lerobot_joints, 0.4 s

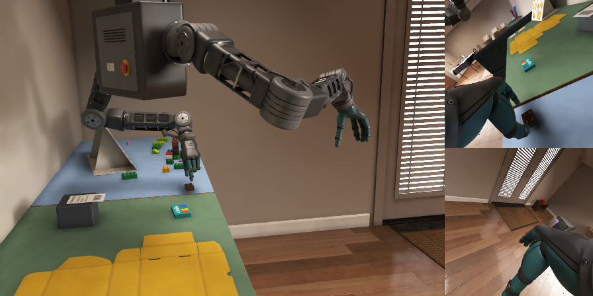R joints 0 65 -6 114 48 -61 28, 506 -407 1020, 0 0 -100, 100 0 0, 96, tips 15 -12 123, 21 106 124, 4 106 125, -13 107 122. L joints -13 38 -29 120 61 -75 -75, 236 130 838, 0 0 -100, 32 95 0, 31, tips 15 -15 124, 15 -78 125, 7 -43 74, -10 -40 66. Torso joints 547. Base. Camera -651 -1224 1334, 60 77 -23, 78 -62 -3
{"right_j1.pos": -0.3, "right_j2.pos": 64.8, "right_j3.pos": -6.0, "right_j4.pos": 114.0, "right_j5.pos": 48.1, "right_j6.pos": -61.2, "right_j7.pos": 27.8, "right_grip.pos": 100, "right_thumb_x.pos": 14.9, "right_thumb_y.pos": -12.0, "right_thumb_z.pos": 123.1, "right_index_x.pos": 21.1, "right_index_y.pos": 105.7, "right_index_z.pos": 124.2, "right_middle_x.pos": 3.9, "right_middle_y.pos": 106.3, "right_middle_z.pos": 125.3, "right_ring_x.pos": -12.5, "right_ring_y.pos": 106.7, "right_ring_z.pos": 121.6, "left_j1.pos": -13.3, "left_j2.pos": 38.4, "left_j3.pos": -28.8, "left_j4.pos": 119.8, "left_j5.pos": 60.5, "left_j6.pos": -75.3, "left_j7.pos": -74.8, "left_grip.pos": 32, "left_thumb_x.pos": 14.8, "left_thumb_y.pos": -14.7, "left_thumb_z.pos": 124.1, "left_index_x.pos": 14.7, "left_index_y.pos": -78.4, "left_index_z.pos": 125.0, "left_middle_x.pos": 6.7, "left_middle_y.pos": -43.4, "left_middle_z.pos": 73.8, "left_ring_x.pos": -9.9, "left_ring_y.pos": -40.2, "left_ring_z.pos": 65.7, "t1.pos": 547.0, "forward.pos": 0.0, "left.pos": 0.0, "turn_left.pos": 0.0}

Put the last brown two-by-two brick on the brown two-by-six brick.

{"right_j1.pos": -0.3, "right_j2.pos": 64.8, "right_j3.pos": -6.0, "right_j4.pos": 114.0, "right_j5.pos": 48.1, "right_j6.pos": -61.2, "right_j7.pos": 27.8, "right_grip.pos": 100, "right_thumb_x.pos": 14.9, "right_thumb_y.pos": -12.0, "right_thumb_z.pos": 123.1, "right_index_x.pos": 21.1, "right_index_y.pos": 105.6, "right_index_z.pos": 124.3, "right_middle_x.pos": 3.9, "right_middle_y.pos": 106.3, "right_middle_z.pos": 125.3, "right_ring_x.pos": -12.6, "right_ring_y.pos": 106.7, "right_ring_z.pos": 121.6, "left_j1.pos": -13.1, "left_j2.pos": 37.8, "left_j3.pos": -29.6, "left_j4.pos": 117.4, "left_j5.pos": 60.2, "left_j6.pos": -74.0, "left_j7.pos": -76.6, "left_grip.pos": 33, "left_thumb_x.pos": 15.2, "left_thumb_y.pos": -13.7, "left_thumb_z.pos": 124.1, "left_index_x.pos": 14.7, "left_index_y.pos": -78.4, "left_index_z.pos": 125.0, "left_middle_x.pos": 6.7, "left_middle_y.pos": -43.4, "left_middle_z.pos": 73.9, "left_ring_x.pos": -9.9, "left_ring_y.pos": -40.2, "left_ring_z.pos": 65.8, "t1.pos": 547.0, "forward.pos": 0.1, "left.pos": 0.2, "turn_left.pos": 0.0}
